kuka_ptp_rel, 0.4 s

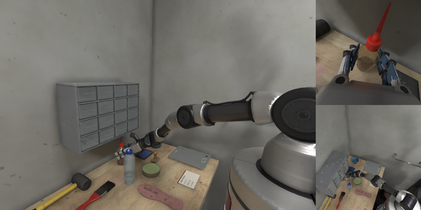R joints 22 99 35 -80 -35 55, 801 -149 82, 82 28 -50, 33 -94 0, 59. Torso joints 241. Camera 149 462 575, 52 -83 -19, -84 -54 3

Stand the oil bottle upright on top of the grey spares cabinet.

PTP_REL {A1 0.01, A2 -1.79, A3 2.32, A4 0.73, A5 -0.10, A6 -0.90}
GRIP(49.8)
